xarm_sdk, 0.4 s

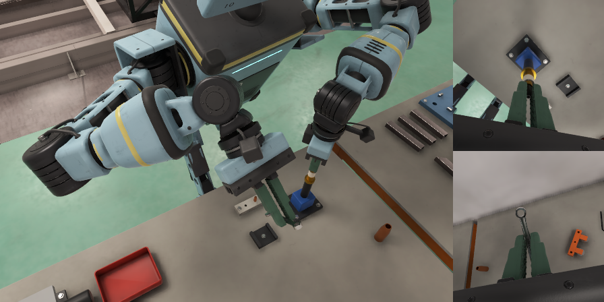R 555 -287 1208, 76 5 -65, -8 -98 -16, 8. L 437 -32 1015, 0 0 -100, 45 -89 0, 7. Base. Camera 708 -525 1691, -50 39 -77, 60 80 2
right.set_servo_cartesian([554.7, -287.5, 1208.3, -166.1, -47.7, -14.9])
right.set_gripper_position(61)
left.set_servo_cartesian([437.0, -32.3, 1014.9, 180.0, 0.1, 26.8])
left.set_gripper_position(54)
base.move(0.0, 0.0, 0.0)

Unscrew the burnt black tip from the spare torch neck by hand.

right.set_servo_cartesian([554.6, -287.7, 1208.3, -166.1, -47.7, -14.9])
right.set_gripper_position(0)
left.set_servo_cartesian([436.4, -33.0, 1014.8, 180.4, 0.1, 75.3])
left.set_gripper_position(0)
